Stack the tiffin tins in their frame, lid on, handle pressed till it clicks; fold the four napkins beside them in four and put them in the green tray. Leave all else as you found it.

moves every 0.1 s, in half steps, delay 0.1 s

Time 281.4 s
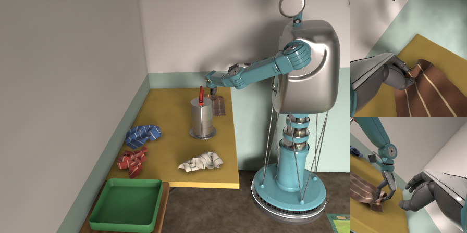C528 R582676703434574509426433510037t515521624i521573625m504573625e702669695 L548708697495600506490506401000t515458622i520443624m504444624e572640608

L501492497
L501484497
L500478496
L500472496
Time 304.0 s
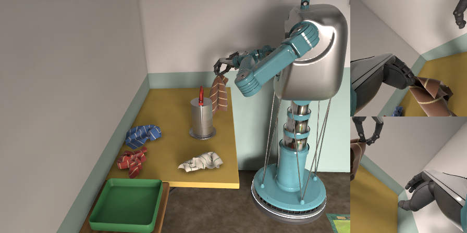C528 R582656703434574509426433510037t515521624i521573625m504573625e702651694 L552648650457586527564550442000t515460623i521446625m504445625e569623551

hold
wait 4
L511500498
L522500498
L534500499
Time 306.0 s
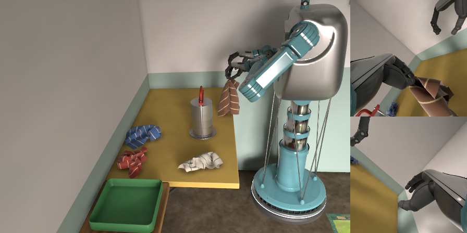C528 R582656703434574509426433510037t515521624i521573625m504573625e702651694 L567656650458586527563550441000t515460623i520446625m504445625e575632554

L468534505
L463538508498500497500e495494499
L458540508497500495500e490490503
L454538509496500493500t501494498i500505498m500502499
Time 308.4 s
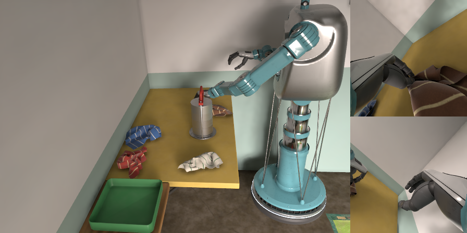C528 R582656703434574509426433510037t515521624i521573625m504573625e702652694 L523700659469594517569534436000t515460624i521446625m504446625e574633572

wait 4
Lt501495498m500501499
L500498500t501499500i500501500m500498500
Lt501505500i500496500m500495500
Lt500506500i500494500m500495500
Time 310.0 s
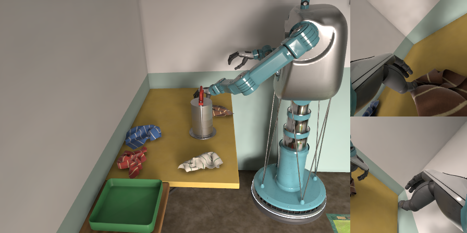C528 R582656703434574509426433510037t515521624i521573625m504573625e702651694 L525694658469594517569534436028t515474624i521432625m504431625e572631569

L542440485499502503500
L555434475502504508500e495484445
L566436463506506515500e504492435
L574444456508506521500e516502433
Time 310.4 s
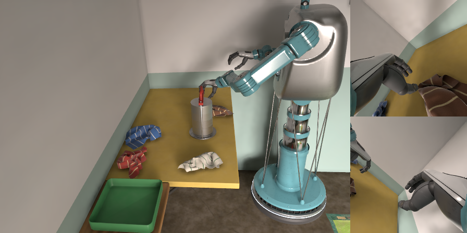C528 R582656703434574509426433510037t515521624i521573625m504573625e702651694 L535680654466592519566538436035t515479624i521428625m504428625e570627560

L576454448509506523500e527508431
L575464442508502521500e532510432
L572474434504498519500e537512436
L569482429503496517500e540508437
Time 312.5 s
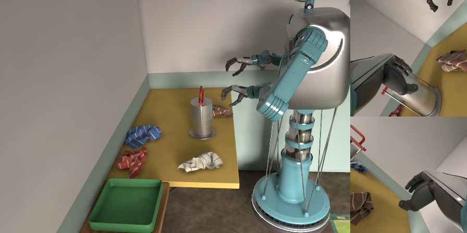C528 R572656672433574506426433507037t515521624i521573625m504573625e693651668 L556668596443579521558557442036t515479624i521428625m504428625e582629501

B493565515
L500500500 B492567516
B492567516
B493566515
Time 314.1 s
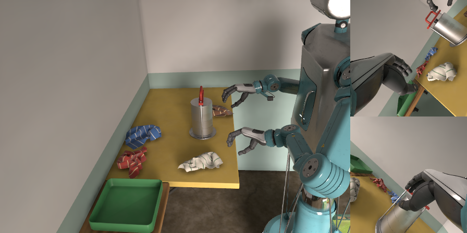C528 R553656572433574497426433497037t515521624i521573625m504573625e673651586 L547668495441579513565557450036t515479624i521428625m504428625e586629405

hold
hold
L487494498501508502500i500499500m500499500
L472488500504516502500t500501500
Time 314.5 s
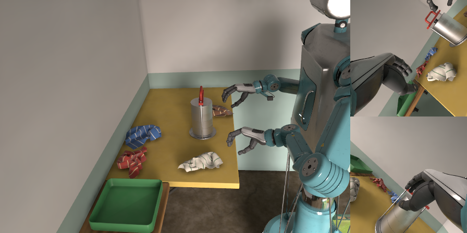C528 R553656573433574497426433497037t515521624i521573625m504573625e673651586 L547668496441579513565557450036t515479624i521428625m504428625e586629405

L459484501506524503500
L452480501506530503500t500501500i500499500m500499500
L449480500506532503500
L447480501508534502500t500501500i500499500m500499500
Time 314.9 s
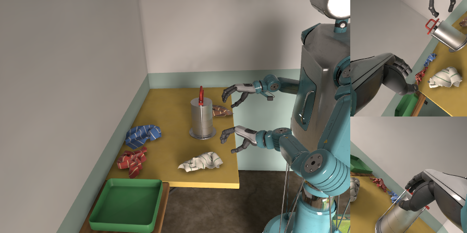C528 R553656572433574497426433497037t515521624i521573625m504573625e673651586 L539665497442577526555560442037t515480624i521427625m504427625e584622399

L447480501507534500500
L446480504507532500500
L446482506507534500500
L447484508504534500500
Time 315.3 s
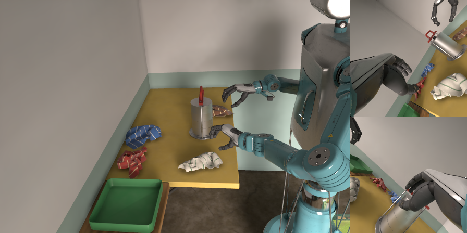C528 R553656572433574497426433497037t515521624i521573625m504573625e673651586 L528660498449575543539564434039t515480624i521426625m504426625e583615396

L453488507502530496500
L455492503501526495500
L453494502502526496500e500560551
L449490507503530498500e477542563
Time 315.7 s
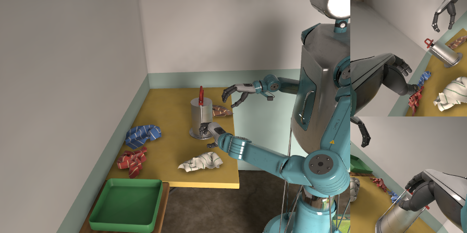C528 R553656572433574497426433497037t515521624i521573625m504573625e673651586 L517657499462575555525565428039t515480624i521426625m504426625e585625401

L446488511502532496500
L445486514504532495500
L452490512504528495500
L462494511500522496500
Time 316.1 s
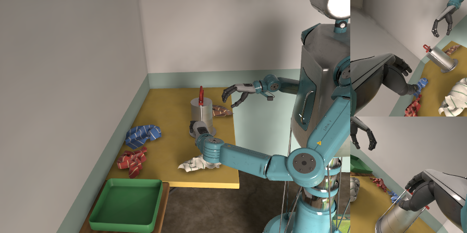C528 R553656572433574497426433497037t515521624i521573625m504573625e673651586 L506655502478574564510567426039t515480624i521426625m504426625e576630416

L478496506498514497500
L492498502499506498500
hold
hold
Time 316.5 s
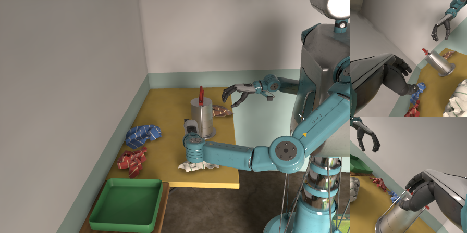C528 R553656573433574497426433497037t515521624i521573625m504573625e673651586 L501654504487574566503567426039t515480624i521426625m504426625e569626425

hold
R500504500 L500504500
R500512500e500510500 L500514500e497510499
R500526500e499524498 L498526501e495524496
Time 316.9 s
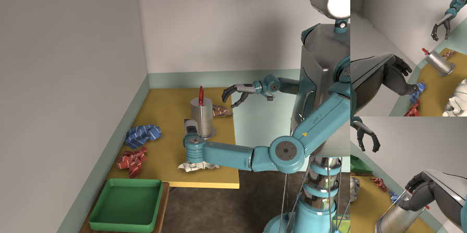C528 R553656572433574497426433497037t515521624i521573625m504573625e673651586 L502655504487574566503567426039t515480624i521426625m504426625e569626425

R498538501e499536498 L497538499e495536491
R498548501e501538497 L497548499e495542491
R500554500e502538496 L500554500e494544494
R502548499e502538499 L500548500e496544493
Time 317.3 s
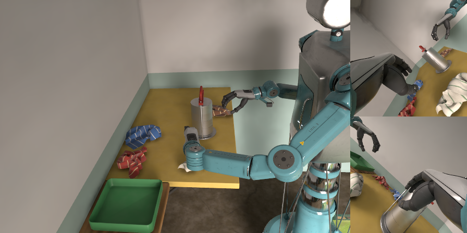C528 R553666573433574497426433497037t515521624i521573625m504573625e673658585 L501664504487574566503567426039t515480624i521426625m504426625e568633424

R500544500e500538500 L500546500e495544491
R500544500e499538498 L500544500e495544491
R500544500499500498500e499538498 L500542500e495542491
R500538500e499536498 L500538500e494540490
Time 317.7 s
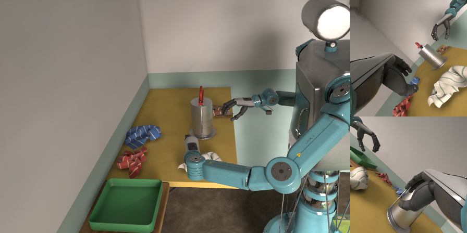C528 R553676573433575497426433497037t515521624i521573625m504573625e673666585 L501674504487574566503567426039t515480624i521426625m504426625e567643422

R500538500500500500500e499536498 L500538500e494540490
R500540500e500536500 L500540500e494542490
R500542500e500536500 L500542500e494542490
R500542500e501536497 L500542500e494542490
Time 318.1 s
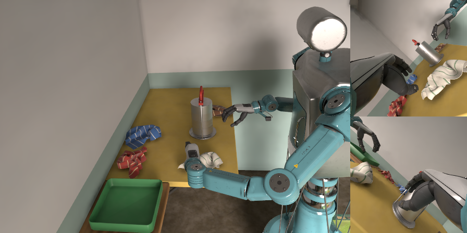C528 R553684572434575497425434497037t515521624i521573625m504573625e673674585 L501683504487574566503567426039t515480624i521426625m504426625e566652420

R500540500e501536497 L500540500e494542490
R500538500e502534499 L500538500e493540488
R500534500e500534500 L500534500e492536486
R500526500e500534500 L502526499e492532482
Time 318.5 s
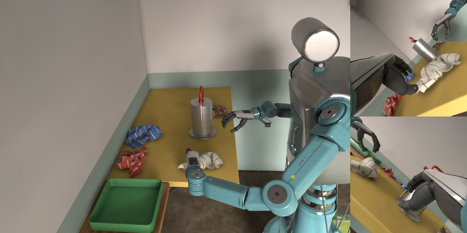C528 R553693572434575497425434497037t515521624i521573625m504573625e674681585 L501691504487574566503567426039t515480624i521426625m504426625e565661417

R500514500501500502500e500522500 Le495518487
hold
hold
hold
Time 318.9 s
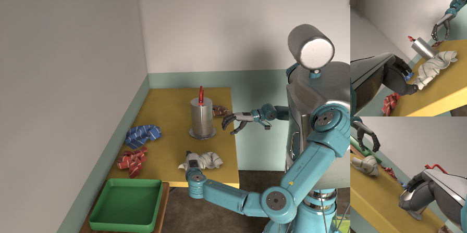C528 R553695572433574497426433497037t515521624i521573625m504573625e674686584 L501693503487574566503567426039t515480624i521426625m504426625e563665414

hold
hold
L492502507
L483506515
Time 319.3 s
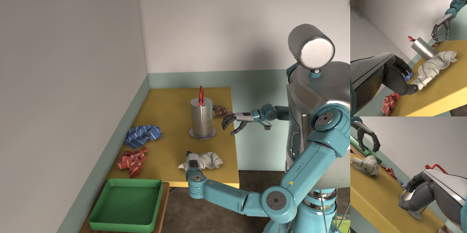C528 R553695572433574497426433496037t515521624i521573625m504573625e674686584 L501694504487574566503567426039t515480624i521426625m504426625e563665415

L476510521
L471510526
L468510528
L470512527500500500500
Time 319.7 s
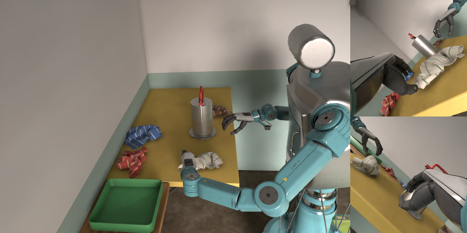C528 R553695572433574497426433497037t515521624i521573625m504573625e674686584 L496695509487574566503567426039t515480624i521426625m504426625e560665421

R500500500 L476510521
L481506516
L492502510
hold
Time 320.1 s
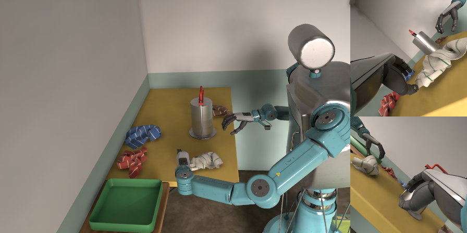C528 R553695572433574497426433497037t515521624i521573625m504573625e674686584 L491697513487574566503567426039t515480624i521426625m504426625e556665430

hold
hold
L498508504
L495514512
L493516520
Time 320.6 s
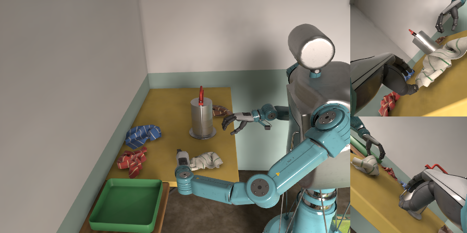C528 R553695572433574497426433497037t515521624i521573625m504573625e674686584 L491698513487574566503567426039t515480624i521426625m504426625e556665431

L494516525
L496510528
L497506527
L498502524
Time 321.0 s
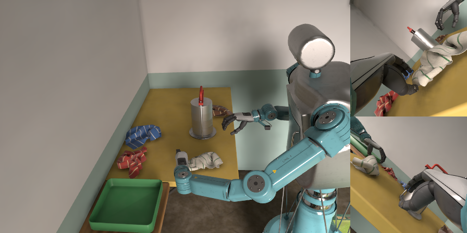C528 R553695572433574497426433496037t515521624i521573625m504573625e674686584 L490701518487574566503567426039t515480624i521426625m504426625e554666437

L500502523
L500500519
L499500514t501497500i500503500m500503500
L500502504i500502500m501501500
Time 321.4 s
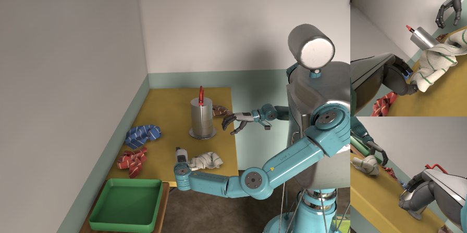C528 R553695572433574497426433497037t515521624i521573625m504573625e674686584 L490701523487574566503567426039t515480624i521426625m504426625e554666440

L501504497t501492499i500505499m501502499
L501504495t500497500i500504500m500504500
L500504496i500502500m500501500
L500504496t500495500i500504500m500502500
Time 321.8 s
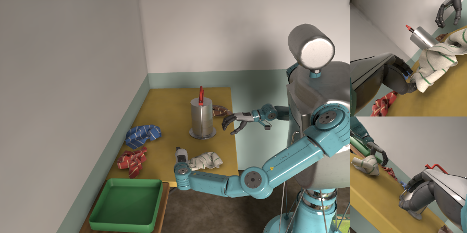C528 R553695572433574497426433497037t515521624i521573625m504573625e674686584 L490702524487574566503567426030t516475624i521430625m504429625e554666441

L500504496t500497500i500503500m500503500
L501504495t500497500i500504500m500504500
L501504495t500495500i500506500m500506500
L500504496t500492500i500504500m500510500
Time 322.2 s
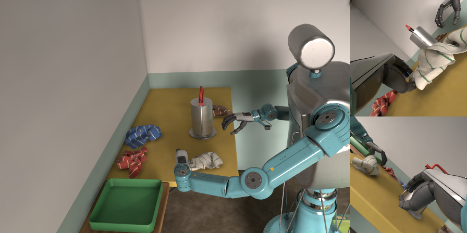C528 R553695572433574497426433497037t515521624i521573625m504573625e674686584 L490702523487574566503567426024t516472624i521434625m504432625e554666440

L500506496t500497500i500504500m500504500
L500504496t500497500i500504500m500505500
L501504495t499497500i500504500m500505500
Li500505500m500505500
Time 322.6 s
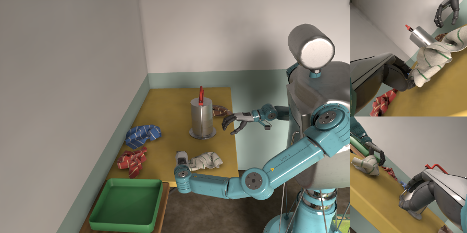C528 R553695572433574497426433496037t515521624i521573625m504573625e674686584 L490703522487574566503567426013t516467624i521439625m504439625e554667440

Lt500497500i500505500m500505500
Lt500496500i500505500m500505500
Li500505500m500505500
Lt500496500i500505500m500505500
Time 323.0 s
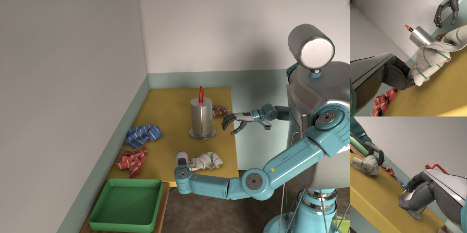C528 R553695572433574497426433496037t515521624i521573625m504573625e674686584 L490704521487574566503567426003t515463624i521445625m504445625e554667440

Lt500496500i500505500m500505500
Lt500496500i500506499m500505500
Lt500494500
Lm500502499
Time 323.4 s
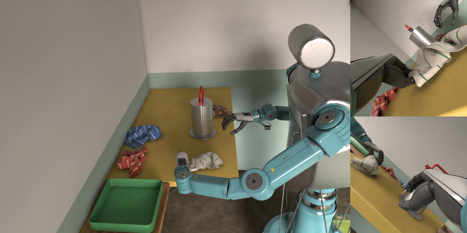C528 R553695572433574497426433497037t515521624i521573625m504573625e674686584 L490704521487574566503567426000t515462625i521448626m504450626e554667440

L499500503t501490497i499508497m500503498
Lt502483494i498513495m500506497
L500498500t502480492i498515494m501507497
hold
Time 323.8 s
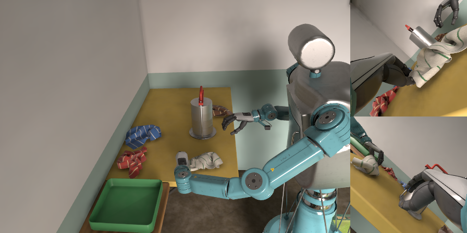C528 R553695572433574497426433497037t515521624i521573625m504573625e674686584 L490704521487574566503567426000t515461626i522449626m504452626e554667440

Lm501506497
hold
hold
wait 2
L500494500
